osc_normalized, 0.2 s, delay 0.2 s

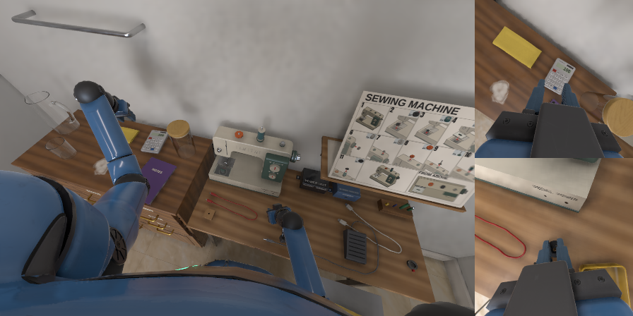R 433 -86 35, 46 22 -86, 43 -90 0, 15. L 588 598 357, 46 19 -87, 37 -93 0, 36. Base. Camera 102 15 886, 57 12 -81, 20 -98 0

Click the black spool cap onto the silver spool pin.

[0.113, 0.077, 0.237, 0.000, 0.000, 0.000, 1.00, 0.000, 0.000, 0.000, 0.000, 0.000, 0.000, 0.23, 0.000, 0.000, 0.000]
